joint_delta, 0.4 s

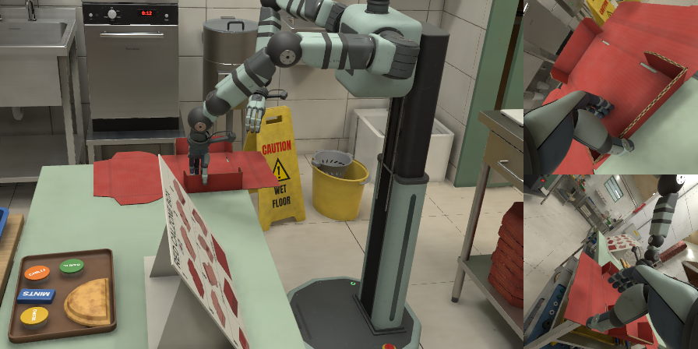R joints 107 53 14 124 -24 -4 -117, 355 -131 941, 13 34 -93, 30 88 37, 65, tips 12 0 105, 18 78 105, 3 78 105, -11 79 103. L joints 99 -1 12 61 -7 -37 -80, 557 103 888, -1 33 -94, -4 94 33, 59, tips 13 -3 104, 17 -76 107, 4 -75 105, -10 -76 102. Torso joints 840. Base. Camera 742 1654 1674, -20 -88 -44, -98 20 5

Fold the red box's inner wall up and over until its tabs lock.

R311470568354375409479499t500501500i500500500m500500500r500500500 L483488490486513500501505t500501500i500493499m500498500r500500500 T499 B500500500
